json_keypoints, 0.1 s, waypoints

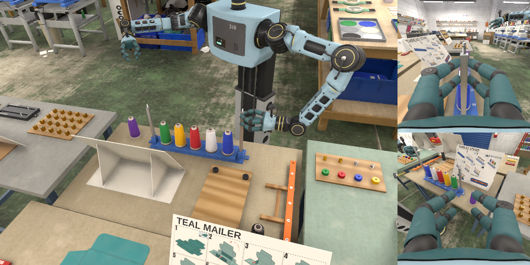R 364 -477 342, 43 81 -40, 88 -47 0, 28, tips 18 -22 131, 19 22 131, -19 22 131, -19 -22 131. L 282 241 238, 49 -87 0, -87 -49 0, 7, tips 19 12 130, 19 -11 130, -19 -11 130, -19 12 130. Base. Camera 1032 845 968, -49 -59 -64, -73 68 -7
{"right": {"points": [312.5, -573.9, 390.8, 342.9, -465.7, 342.3, 385.2, -488.2, 342.5], "thumb": [18.3, -21.9, 131.4], "index": [18.6, 22.2, 131.0], "middle": [-18.6, 21.9, 130.9], "ring": [-18.6, -22.3, 130.9]}, "left": {"points": [222.8, 345.8, 238.6, 270.1, 234.6, 238.2, 293.7, 248.0, 238.2], "thumb": [18.8, 12.3, 129.7], "index": [18.6, -11.1, 130.5], "middle": [-18.6, -11.1, 130.2], "ring": [-18.6, 12.3, 130.2]}, "base": [0.0, 0.0, 0.000]}

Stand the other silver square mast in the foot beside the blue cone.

{"right": {"points": [312.9, -574.3, 390.3, 343.0, -465.9, 342.1, 385.5, -488.3, 342.4], "index": [18.6, 22.3, 131.0], "middle": [-18.6, 22.5, 130.9], "ring": [-18.6, -22.6, 130.9]}, "left": {"points": [221.7, 345.3, 232.6, 273.2, 236.4, 232.0, 290.5, 246.4, 232.0], "thumb": [18.8, -9.7, 118.7], "index": [18.6, 24.3, 106.6], "middle": [-18.6, 22.9, 105.2], "ring": [-18.6, -22.2, 107.7]}, "base": [0.1, 0.6, -0.001]}
